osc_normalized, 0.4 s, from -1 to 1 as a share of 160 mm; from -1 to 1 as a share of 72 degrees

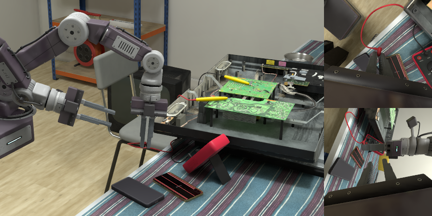R 404 251 198, 80 51 -32, 7 45 89, 26. L 485 327 101, 1 -18 -98, 84 54 -9, 9. Camera 1307 -957 866, -47 79 -39, 86 52 1

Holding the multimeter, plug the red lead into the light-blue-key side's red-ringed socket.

[-0.010, 0.028, 0.007, -0.001, 0.001, -0.013, 0.52, -0.101, -0.228, 0.407, -0.147, 0.128, 0.375, 1.00]
